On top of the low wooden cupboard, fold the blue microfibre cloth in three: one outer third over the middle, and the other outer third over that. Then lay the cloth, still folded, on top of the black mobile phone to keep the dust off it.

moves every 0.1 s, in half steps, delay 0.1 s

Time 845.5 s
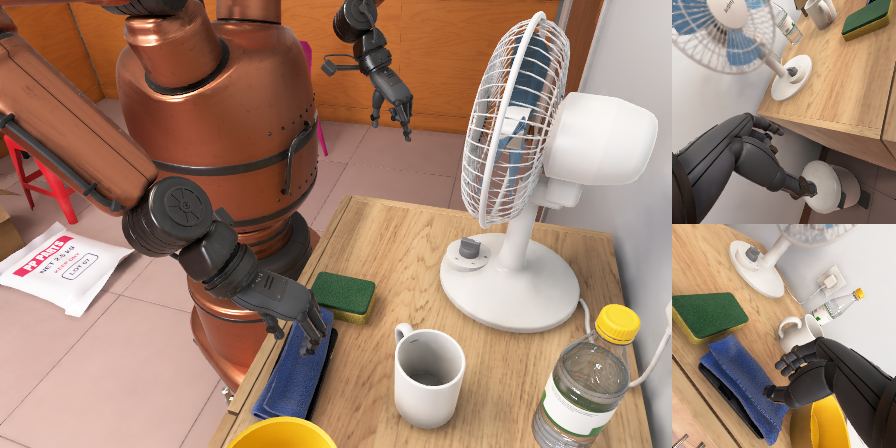C539 R479614340500600500599500485025t513521605i518557605m503558605r490559602e409508358 L519606454500600500432500573051t512504604i513417605m506464562r492466555e532514529

R472446503
R480460503
R490480503
hold
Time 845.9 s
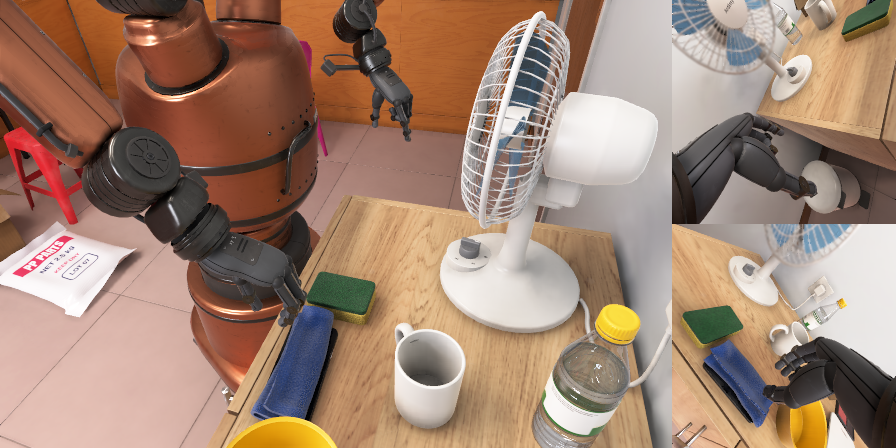C539 R474602341500600500599500486025t513521605i518557605m503558605r490559602e405497363 L519606454500600500432500573051t512504604i513417605m506464562r492466555e532515529

R500500500
hold
hold
hold
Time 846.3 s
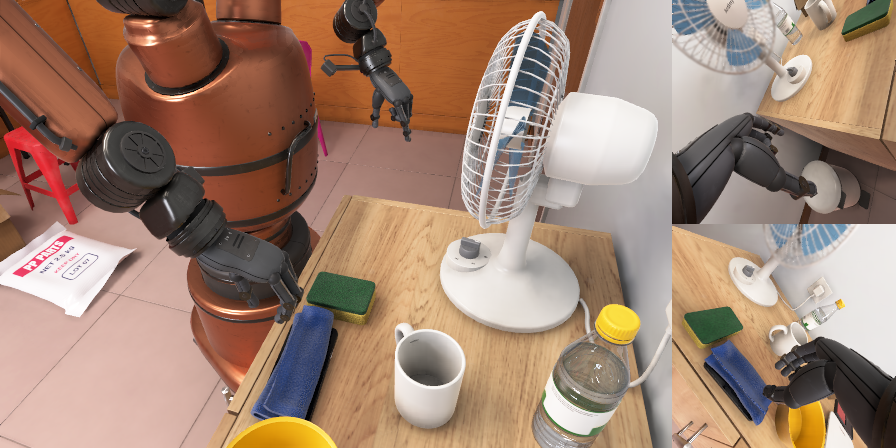C539 R474601341500600500599500486025t513521605i518557605m503558605r490559602e405496363 L519606454500600500432500573051t512504604i513417605m506464562r492466555e532515529

hold
hold
hold
hold
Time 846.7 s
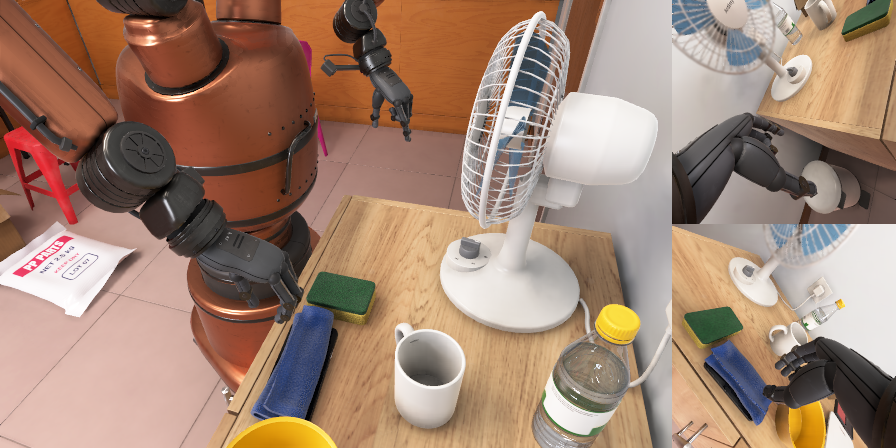C539 R474601341500600500599500486025t513521605i518557605m503558605r490559602e405496363 L519606454500600500432500573051t512504604i513417605m506464562r492466555e532514529

done
